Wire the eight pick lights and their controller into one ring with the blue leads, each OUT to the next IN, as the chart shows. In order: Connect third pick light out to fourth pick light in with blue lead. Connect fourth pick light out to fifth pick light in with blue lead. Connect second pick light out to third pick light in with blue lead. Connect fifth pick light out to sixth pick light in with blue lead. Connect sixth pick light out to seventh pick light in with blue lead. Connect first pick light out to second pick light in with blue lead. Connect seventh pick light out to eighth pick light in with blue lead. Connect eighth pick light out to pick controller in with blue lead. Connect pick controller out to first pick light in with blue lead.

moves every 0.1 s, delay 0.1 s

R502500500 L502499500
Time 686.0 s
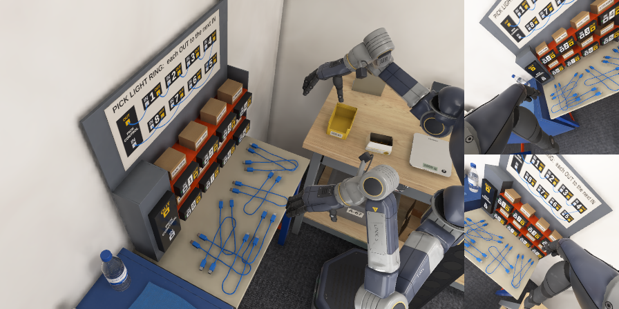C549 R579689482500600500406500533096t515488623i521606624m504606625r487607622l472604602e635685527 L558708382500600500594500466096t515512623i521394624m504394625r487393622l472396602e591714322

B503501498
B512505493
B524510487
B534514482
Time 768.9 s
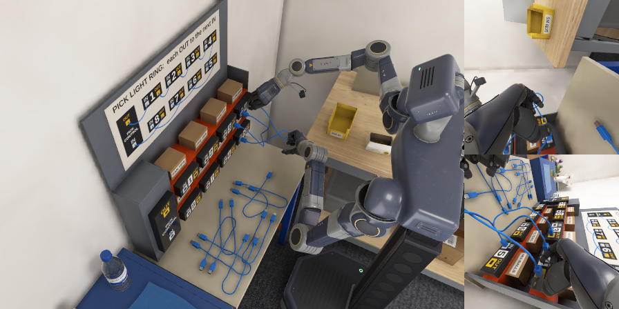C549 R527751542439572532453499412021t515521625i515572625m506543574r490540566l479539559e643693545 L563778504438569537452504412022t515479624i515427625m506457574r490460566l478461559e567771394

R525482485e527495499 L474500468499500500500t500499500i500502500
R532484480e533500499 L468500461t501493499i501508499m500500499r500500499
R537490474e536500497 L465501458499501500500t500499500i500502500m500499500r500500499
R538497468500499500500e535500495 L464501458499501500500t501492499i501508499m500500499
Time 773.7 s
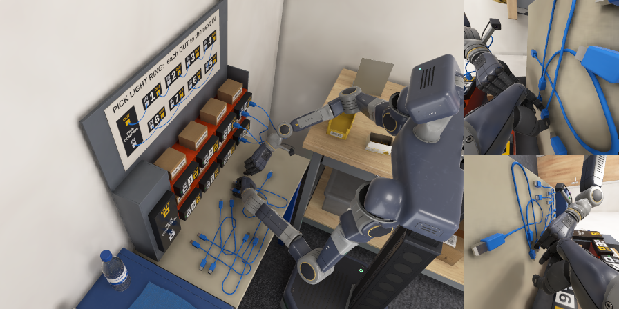C549 R521805497431571515479500402010t515529624i516565624m506543574r490540566l479539559e629739535 L510815474438570536450500413005t515468625i515439626m506457574r490460566l478461559e572774372

Lt501493497i501509497m500500499r500500499
Lt503480492i504521491m500500497r500500497l501500498
Lt504468485i506532483
Lt504466484i507534482m500500497r500500497l501499497
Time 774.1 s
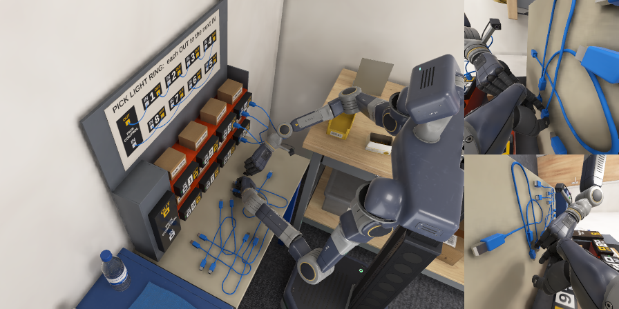C549 R521805497431571515479500402015t515526624i516568625m506543574r490540566l479539559e629739535 L510815474438570536450501413002t515466624i516441626m506457573r490460564l479461558e572775372

R500500498 L501500498i506535481m500500497r500500497
R496501493 L501493494t505467484i507534481m500500497r500500497l501500498
R492503487 L499484488m500500497r500500497l500500498
R488505481 L495480480t504474489i505528487m500500497r500500497l500500498
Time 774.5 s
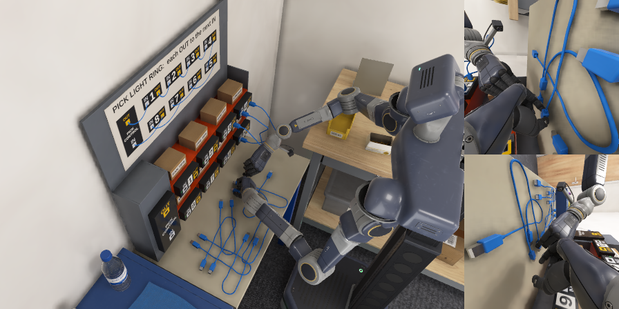C549 R519805495431571515479500402015t515526624i516568625m506543574r490540566l479539559e627739534 L510813473439570535450500413001t514465624i516441626m506456569r490460561l479460555e572775372

R487507476 L492483475499500500500t503482493i503520492m500500497l500500498
R488506479 L491489475t503483494i503519493m500500497r500499497l500499498
R492504485 L492494478t503479492i504522491m500500497l500499498
R496501493 L496498487t503480493i504521492m500500497l500499498
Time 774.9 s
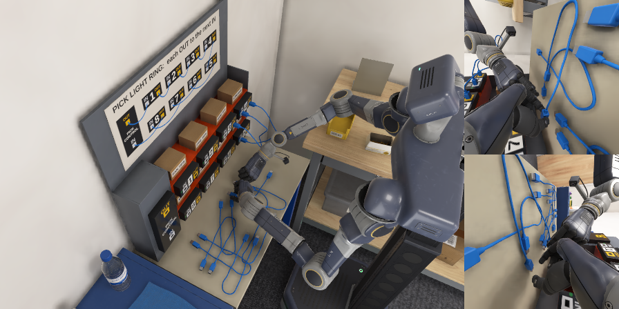C549 R514808486431571515479500402015t515526624i516568625m506543574r490540566l479539559e619740531 L507807463438571535450500413002t515466624i515441626m506456566r490460558l479460553e575775369

L499499496t503484495i503517494m500499498r500499499
Lm500499498l500499499
Lr499499499
Lr499499499
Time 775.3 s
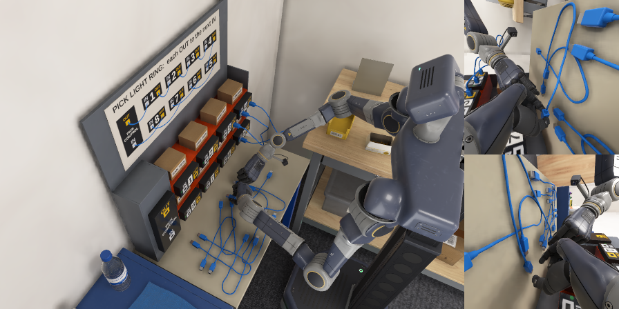C549 R513808485431571515479500402015t515526624i516568625m506543574r490540566l479539559e618740530 L506807461439571535450500413003t515466624i516441626m506455563r490458557l478459551e576776368

hold
hold
R502506499501499501500t500502500i500499500
R503514498501498501500t500509498i500493498m500500499r500500498l500500499
R503516499t500503500i500499500m500500501r500500499l501500500
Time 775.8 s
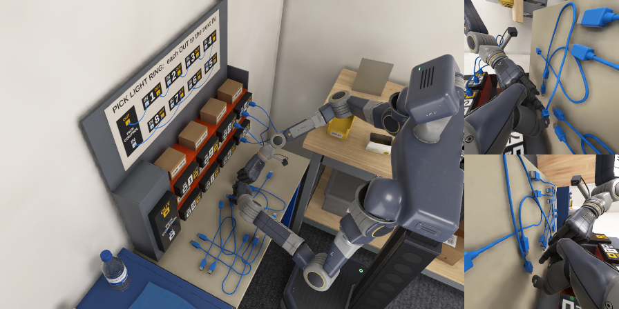C549 R513809485431570515480500402014t515526624i516568625m506543574r490540566l479539559e618741529 L506807461439571535450500413003t515466624i516441626m506455562r490458556l478458551e576776368

R502513499t501509498i501492498m500500498r500500498l500500499
R501507500t500498501i500502501m500500501r500500501l500500501
R501502499t500504499i500495499m500500499r500500499l500500499
Rt499493502i498504502m500500502r500500501l500500501
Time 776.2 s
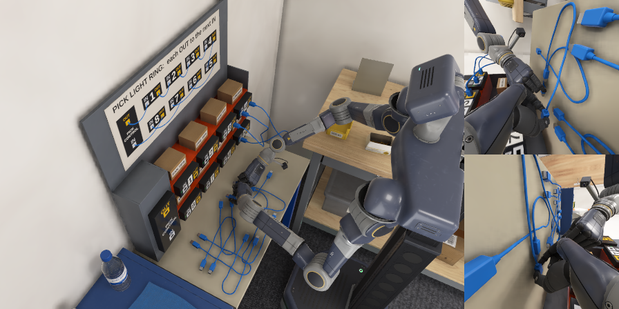C549 R514815485430570514481500402005t516533623i516563624m506543573r490540565l479539559e619747526 L506807461439571535450499413003t515466624i516441626m506455562r490458556l478458551e576776368

Ri499504502
Rt500500501i499501501
Rt501506500i501495500
hold
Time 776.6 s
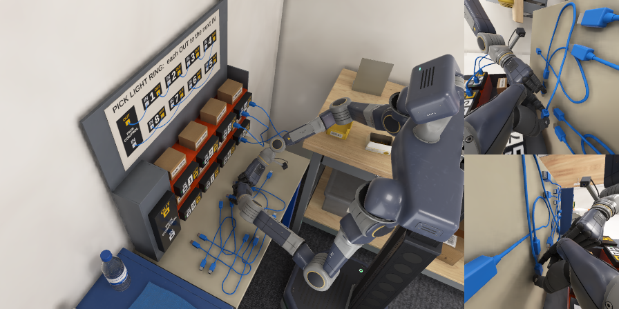C549 R514815485430570514481500402010t514529625i515565626m506543574r490540566l478539560e619747526 L506807461439571535450500413003t515466624i516441626m506455562r490458556l478458551e576776368

Rt501506500i501494500
Rt500505500i501493500
Rt501506498i501493498
Rt502519492i503480492m500500497r500500498l500500498
